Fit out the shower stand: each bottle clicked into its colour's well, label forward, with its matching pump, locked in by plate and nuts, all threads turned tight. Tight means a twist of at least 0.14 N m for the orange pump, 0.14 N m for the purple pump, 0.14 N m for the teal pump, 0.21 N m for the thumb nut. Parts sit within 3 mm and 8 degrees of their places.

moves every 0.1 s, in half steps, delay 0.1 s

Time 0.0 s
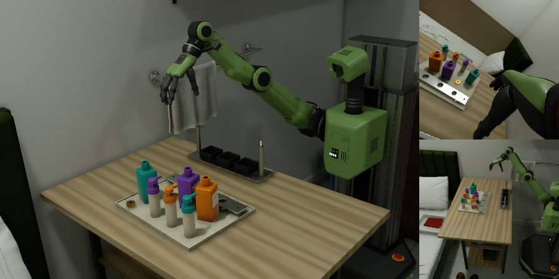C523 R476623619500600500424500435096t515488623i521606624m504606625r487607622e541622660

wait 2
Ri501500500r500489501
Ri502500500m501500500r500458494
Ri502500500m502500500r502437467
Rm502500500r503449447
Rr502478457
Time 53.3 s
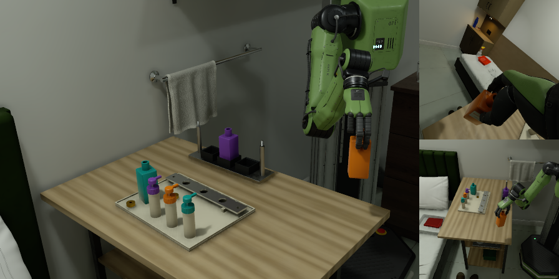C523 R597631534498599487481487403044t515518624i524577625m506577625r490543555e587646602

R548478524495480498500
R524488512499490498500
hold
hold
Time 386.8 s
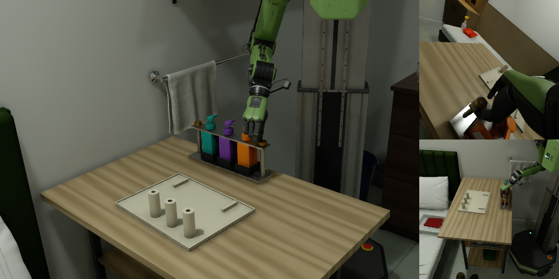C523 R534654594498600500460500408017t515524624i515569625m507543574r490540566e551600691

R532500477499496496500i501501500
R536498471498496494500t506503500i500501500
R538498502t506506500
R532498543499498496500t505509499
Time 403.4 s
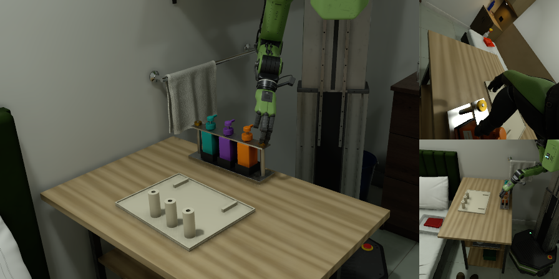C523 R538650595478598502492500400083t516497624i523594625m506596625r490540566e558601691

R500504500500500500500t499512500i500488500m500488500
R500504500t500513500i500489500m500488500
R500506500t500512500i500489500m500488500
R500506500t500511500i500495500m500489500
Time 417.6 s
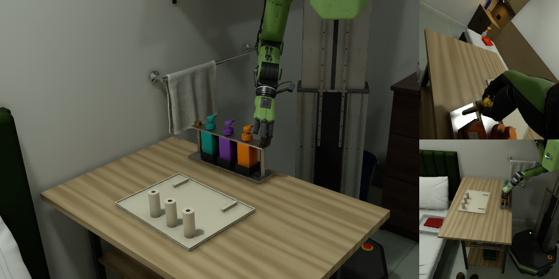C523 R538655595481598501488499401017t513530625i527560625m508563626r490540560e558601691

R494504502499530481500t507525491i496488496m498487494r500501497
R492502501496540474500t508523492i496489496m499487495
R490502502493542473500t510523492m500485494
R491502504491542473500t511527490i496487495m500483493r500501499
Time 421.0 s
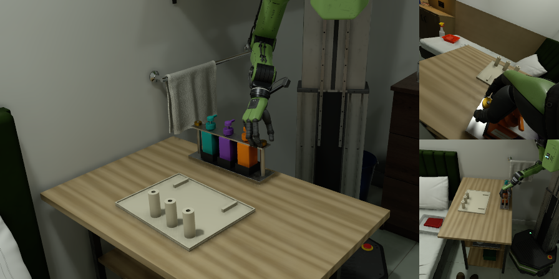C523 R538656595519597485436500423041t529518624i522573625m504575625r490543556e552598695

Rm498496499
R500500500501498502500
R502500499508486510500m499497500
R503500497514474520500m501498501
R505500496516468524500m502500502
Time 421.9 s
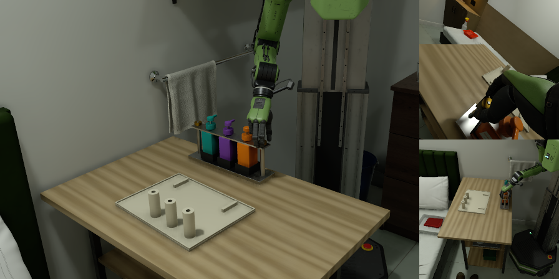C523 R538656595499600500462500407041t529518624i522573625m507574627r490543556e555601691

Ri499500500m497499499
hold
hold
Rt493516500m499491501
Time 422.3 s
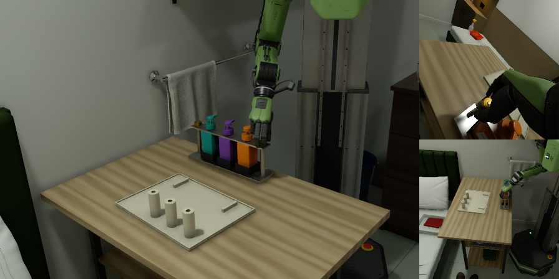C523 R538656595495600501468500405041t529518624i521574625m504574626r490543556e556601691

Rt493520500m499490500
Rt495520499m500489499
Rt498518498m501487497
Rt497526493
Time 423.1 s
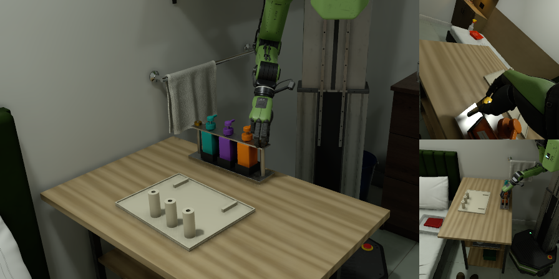C523 R539655596496600501467500405026t523532626i521574625m503573629r490543556e556601691

Rt495531489m501484495
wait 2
Rt504487500m503508498
Rt508485498m505508497
Rt511486497m505508497
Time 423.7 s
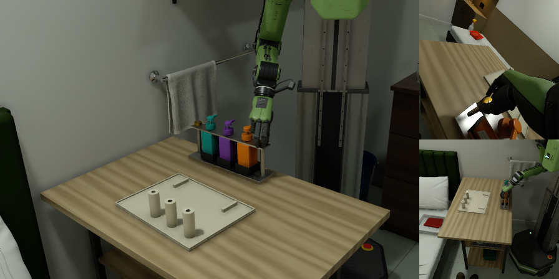C523 R539655596496600501467500405028t524531626i521574625m503575627r490543556e556601691

Rt506483497m501500497
Rt497495500i500501500m498495499
Rt493501502i501502501
Rt493506502i500501500
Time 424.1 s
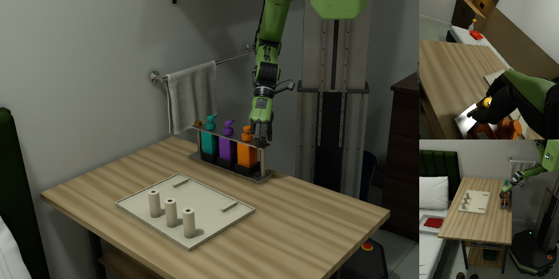C523 R538656595496600501467500405046t530515624i521574625m505577625r490543556e556601691

Rt496507501
Rm500499500
Ri500499500
hold
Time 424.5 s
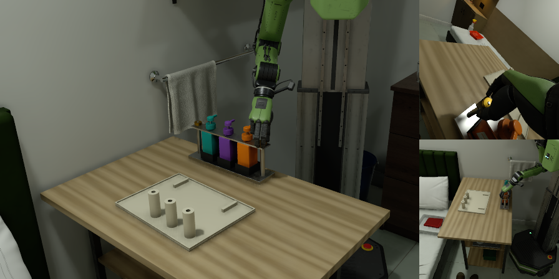C523 R538656595496600501467500405037t524523626i521574625m504575625r490543556e556601691

hold
R501498502
R501496502
R501496504t499501499
R502498506t499502499
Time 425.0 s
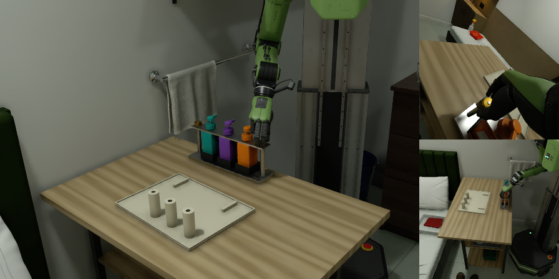C523 R538655596496600501467500405036t524523626i521573625m504575625r490543556e556601691

Rt499503499
hold
Rt499502500
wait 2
Rt500516499m499492502
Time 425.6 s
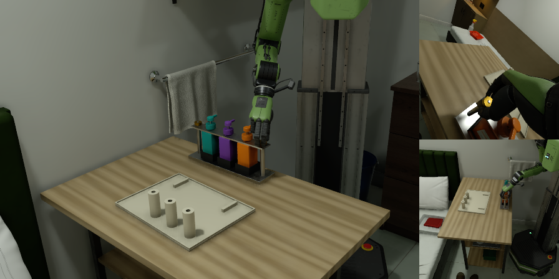C523 R539655596496600501468500405033t523526625i521573625m504575625r490543556e556600692

Rt502528492m499491501
Rt502528491m499490500
R501500497500500500500t502531485m500488498
Rt501533483
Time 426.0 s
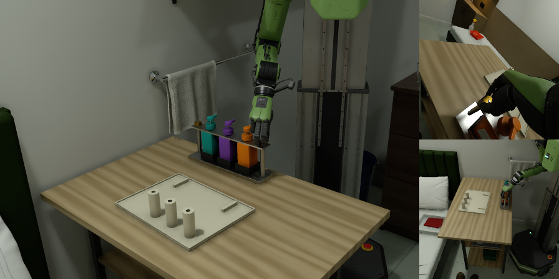C523 R539655597496600502468500405018t523539624i521573625m503570627r490543556e556600692

Rt500533482m501487497
Rt501531482
Rt503530483i500499500m502485496
Rt504529484i500498500m502487497
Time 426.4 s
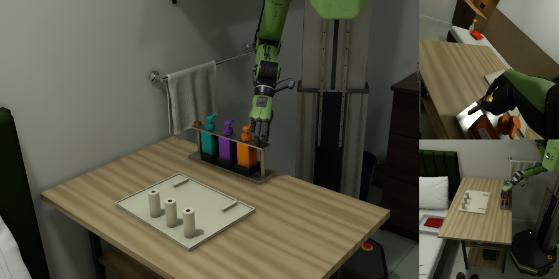C523 R539655597495600501468500405016t523542623i521575626m502572628r490543556e556600692

Rt505528484i500497500
hold
hold
hold
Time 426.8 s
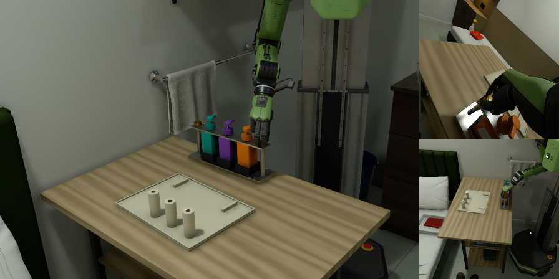C523 R539655597495600501468500405016t525542623i521574626m503572628r490543556e556600692

R499502492499512492500
R496504491496522484500
R496504491493528481500
R495506498493528481500t497515491i500501500
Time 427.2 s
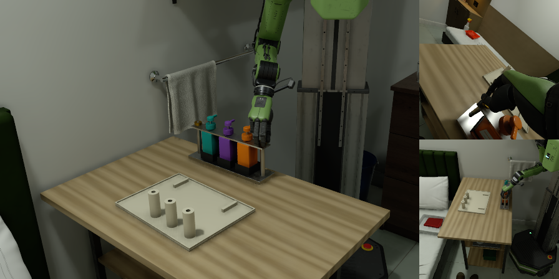C523 R539655596501600499460499409000t529562613i521573626m503567627r490543556e555600692

R498504505492528480500t500505496m501492498
R501504508491526482500m500493498
R501506508496516489500m500492498
Rm500491497
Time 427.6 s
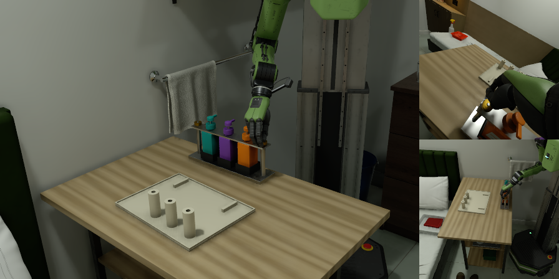C523 R539655595513599491444499417000t529570607i521575626m504563626r490543556e553599693

hold
Rm501491497
Rm501492497
Rm501492497
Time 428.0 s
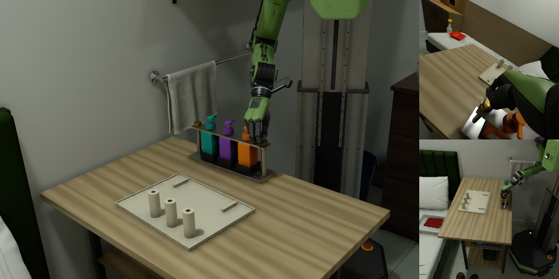C523 R538655595513599491443500418000t529570607i521575626m504560625r490543556e553599693

Rm500491496
hold
Rm500491496
hold
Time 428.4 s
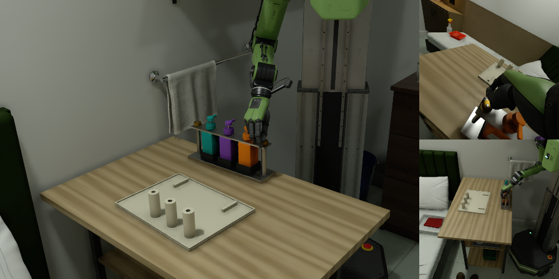C523 R538656595513599491443500418000t529570607i521575626m504556624r490543556e553599693

Rm501492496
Rm500492496
Rm500491496
hold
Rm501492496
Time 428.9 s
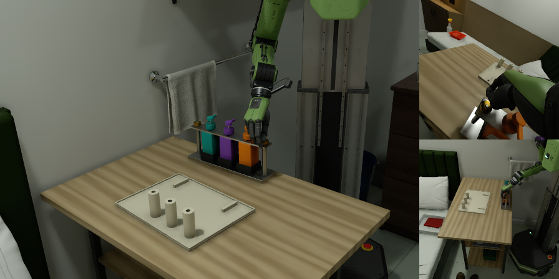C523 R538656596513599491443500418000t529570607i521575626m504553623r490543556e553599694

Rm501492495
Rm500492495
Rm499491495
hold
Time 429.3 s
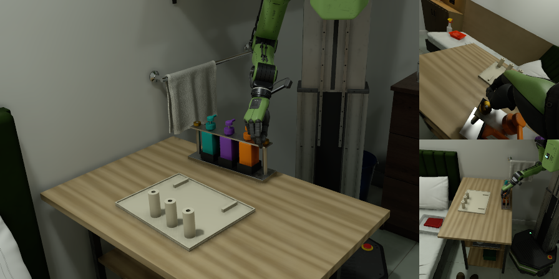C523 R538656596513599491443500418000t529570607i521575626m505551622r490543556e553599694

hold
hold
hold
hold
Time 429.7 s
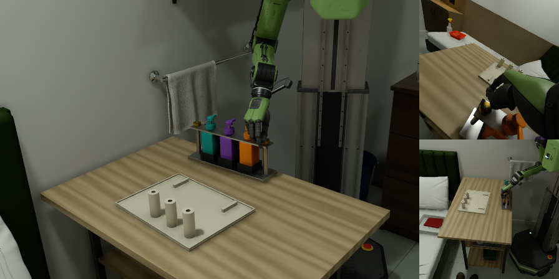C523 R538656596513599491443500418000t529570607i521575626m504548620r490543556e553599694

Rm501495497
hold
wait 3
R503492501
R502486499
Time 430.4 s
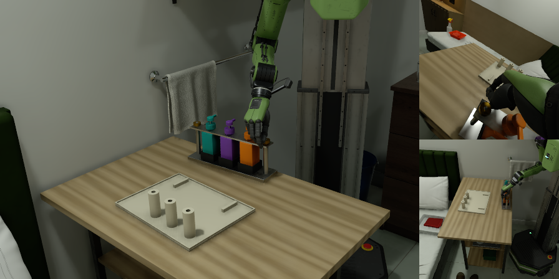C523 R539656596513599491443501418000t529570607i521575626m504547620r490543556e553599694

R500478500
R499470498
R501474502
R502476499
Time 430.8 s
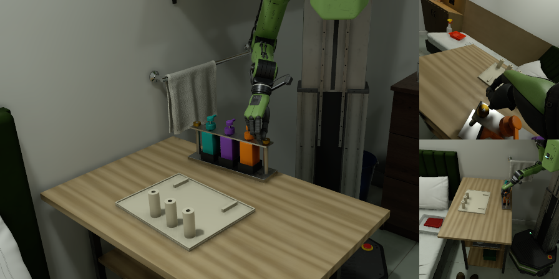C523 R539652596513599491443500418000t529570607i521575626m505544618r490543556e552598694

R500482500500500500500
R500488500
hold
hold
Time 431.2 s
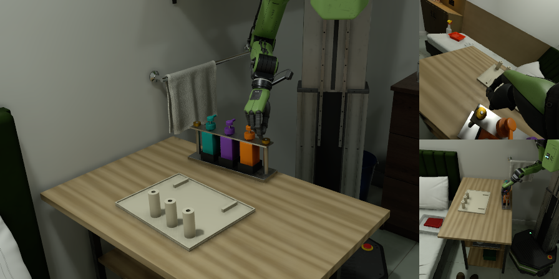C523 R539649596513599491443500418000t529570607i521575626m505543617r490543556e551598695

hold
Rt500499501i500501500
Rt498487509i499508501m500497494r500500501
Rt493459519i497519501m501494478r500499503
Rt489435517i495526498m501498465r500499505
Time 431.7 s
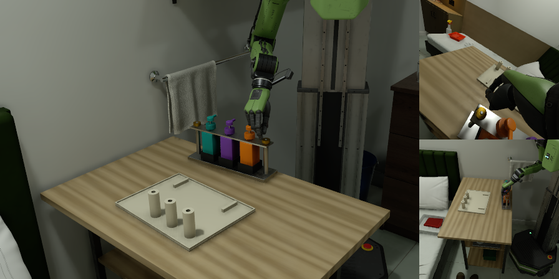C523 R539648596513599491443500418000t528563612i521580626m505541613r490543556e551598695

Rt489436508i495519498m501503470r500499505
Rt493460499m501507480r500499506
Rt497479497i499505499r500499505
Rt499489497r500499504
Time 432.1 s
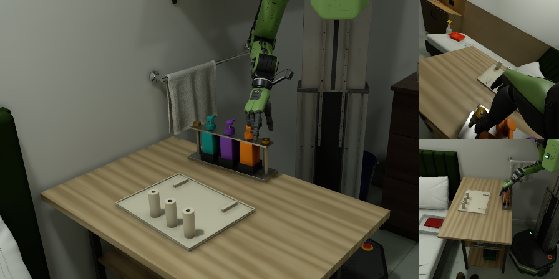C523 R539648596513599491443500418062t516496625i515603625m506543576r490541563e551598695

Rt499493498
R501498497503496503500t499510500i500493501
R503498497506488509500t499516501i499488501
R505498496507482512500t500516501i500488501
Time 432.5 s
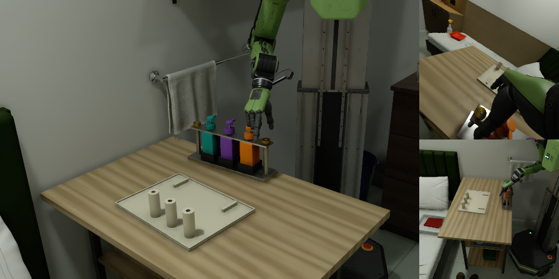C523 R539648596511599493444500417062t515495624i515599626m506544574r490540566e551598694

R509500501509476516500t500513500i500493499
R510502504509472516500t500513500i500492499
R511504506509470518500t500513500i500490500
R509504507507470517500t500511500i500489500
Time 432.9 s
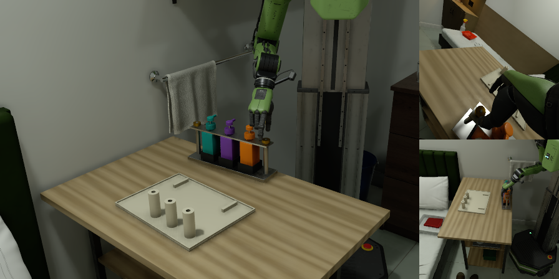C523 R540649596501600500460500408037t515513624i515586625m506544574r490540566e554600693

R509504505505472517500t500509500i500488500
R507506506505472517500t500498500
R507506506505472517500t501506499i501491499m500500499r500500499
R507506506503472518500t500499500i500497500m500499500r500500501
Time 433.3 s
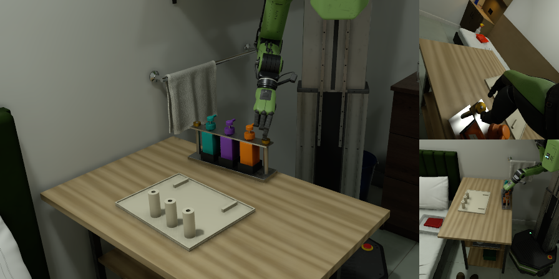C523 R541649598488599503480500402024t515520624i515573626m506544574r490540566e558600693

R506506504502474516500t500503500i500497500
R505506502502476516500t501509498i501490498m500500499r500500499
R504504500501478514500t500501500i500499500m500501500r499500500
R504506500499482513500t500508499i500492499m500500499r500500499
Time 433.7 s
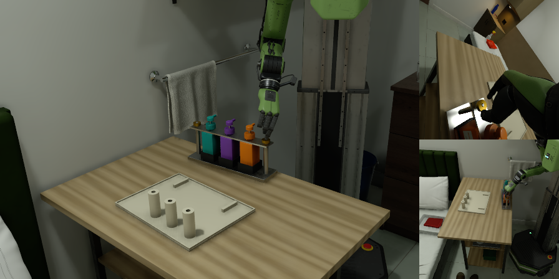C523 R541651598476597501498501400013t516527623i516565624m506543573r490540566e561600694

R503508501499486509500t499496501i499505501m500500501r500500501
R503508501500492506500
R501506502499496503500
R500506500
